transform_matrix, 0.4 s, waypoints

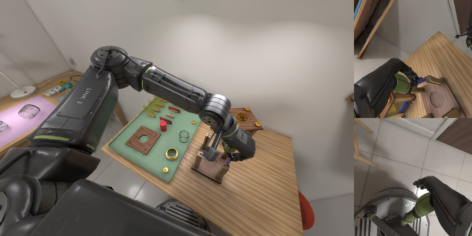R -63 -312 445, 37 52 -77, -37 -67 -64, 96, tips 15 -12 123, 21 106 124, 4 106 125, -13 107 122, -28 104 102. L 328 -103 1024, 13 -2 -99, 6 100 -1, 0, tips 15 -38 124, 24 -50 125, 6 -52 125, -10 -43 56, -22 -42 51. Base. Head 19 48. Camera 94 24 1424, 63 22 -74, 32 -95 0
right matrix: 0.849 -0.375 0.372 -0.063 -0.525 -0.672 0.522 -0.312 0.055 -0.639 -0.767 0.445; gripper: 0.096; thumb: 0.015 -0.012 0.123; index: 0.021 0.106 0.124; middle: 0.004 0.106 0.125; ring: -0.013 0.107 0.122; little: -0.028 0.104 0.102
left matrix: -0.989 0.062 0.132 0.328 0.060 0.998 -0.017 -0.103 -0.133 -0.009 -0.991 1.024; gripper: 0.000; thumb: 0.015 -0.038 0.124; index: 0.024 -0.050 0.125; middle: 0.006 -0.052 0.125; ring: -0.010 -0.043 0.056; little: -0.022 -0.042 0.051
base: 0.000 0.000 0.000
head: 0.329 0.837

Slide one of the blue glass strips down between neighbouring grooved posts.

right matrix: 0.849 -0.374 0.373 -0.063 -0.525 -0.673 0.521 -0.312 0.056 -0.638 -0.768 0.445
left matrix: -0.989 0.062 0.131 0.327 0.060 0.998 -0.016 -0.108 -0.132 -0.008 -0.991 1.023; thumb: 0.019 -0.053 0.119; index: 0.021 -0.041 0.122; middle: 0.005 -0.046 0.122; ring: -0.011 -0.042 0.056; little: -0.021 -0.042 0.051
